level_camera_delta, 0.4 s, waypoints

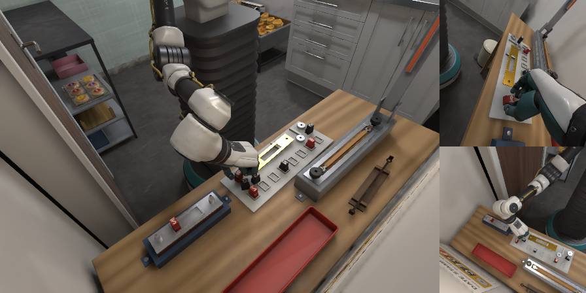R 12 514 382, 0 100 0, 89 0 45, 16, tips 15 25 124, 15 69 125, 7 43 74, -10 40 66, -21 39 60. Base. Camera 551, -6 73 68, 100 8 0

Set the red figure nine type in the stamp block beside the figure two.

R500500499500500500491t500506500i501491500m500500500r500500500l500500499 B500500500
